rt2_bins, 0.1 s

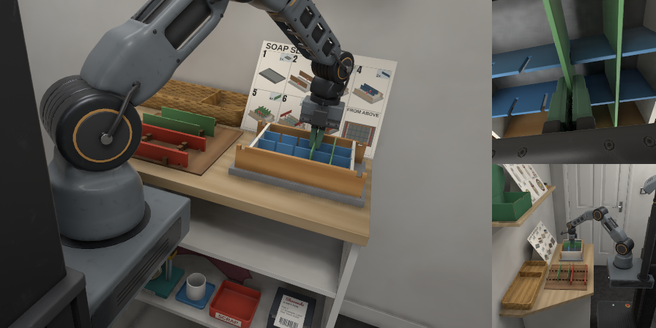R 498 -285 93, 1 0 -100, 2 -100 0, 3. Base. Camera -314 -343 415, 86 24 -46, 32 -94 11

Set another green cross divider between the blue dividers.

0 128 128 126 128 128 128 254 128 128 128
